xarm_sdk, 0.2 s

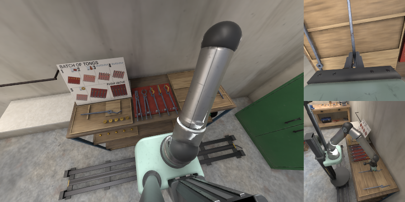R 462 -334 85, 0 -1 -100, 6 100 -1, 9. Base. Camera 1 137 685, 52 -10 -85, -19 -98 0
arm.set_servo_cartesian([462.4, -334.0, 85.3, -179.7, 0.0, 176.5])
arm.set_gripper_position(70)
base.move(0.0, 0.0, 0.0)

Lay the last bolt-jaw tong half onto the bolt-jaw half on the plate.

arm.set_servo_cartesian([455.2, -279.2, 86.5, -179.9, -0.2, 176.5])
arm.set_gripper_position(0)
